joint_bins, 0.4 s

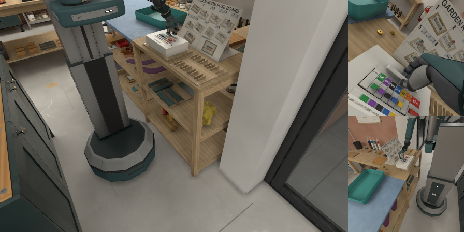R joints -92 56 107 -13 3, 29 525 950, -3 -13 -99, 1 99 -13, 9, tips 16 36 124, 21 59 125, 5 60 125. Torso joints 861. Base. Camera 1172 -212 1486, -61 39 -68, 56 83 -3

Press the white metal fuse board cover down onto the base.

128 133 125 126 128 0 128 128 128 128 128 128 128 128 128 128 128 128 128
